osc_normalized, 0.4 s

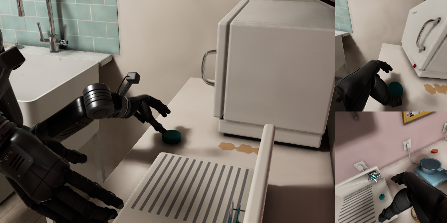R 454 -9 208, 39 66 -64, 79 -60 -14, 96, tips 15 -12 123, 21 106 124, 4 106 125, -13 107 122, -28 104 102. L 388 478 62, 69 27 -67, 28 -96 -10, 83, tips 15 2 124, 24 -96 126, 7 -96 125, -10 -40 66, -21 -39 60. Camera 698 -391 533, -29 85 -43, 95 32 0

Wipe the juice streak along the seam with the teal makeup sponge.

[0.000, 0.000, 0.000, 0.000, 0.000, 0.000, -1.00, 0.000, 0.000, 0.000, 0.000, 0.000, 0.000, 0.000, 0.000, 0.000, 0.000, 0.000, 0.000, 0.000, 0.000, 0.000, 0.060, 0.003, -0.074, 0.000, 0.000, 0.000, -0.53, -0.001, -0.040, 0.000, 0.002, 0.026, 0.000, 0.003, 0.034, 0.000, 0.000, 0.000, 0.000, 0.000, 0.000, 0.000]
